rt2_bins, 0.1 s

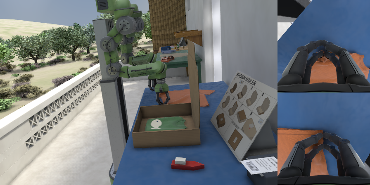R 264 -213 23, 0 0 -100, -100 0 0, 0, tips 18 -9 146, 18 6 147, -18 6 146, -18 -6 146. L 197 91 49, 0 0 -100, 64 77 0, 0, tips 19 0 146, 18 -9 147, -18 -7 148, -18 8 148. Base. Camera 337 -1742 544, -14 95 -26, 99 12 -12

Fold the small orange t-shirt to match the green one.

0 128 128 128 128 128 128 208 128 126 128 128 131 128 128 129 128 128 127 128 128 128 128 128 128 128 255 128 128 128 128 128 128 128 128 128 128 128 128 128 128 128
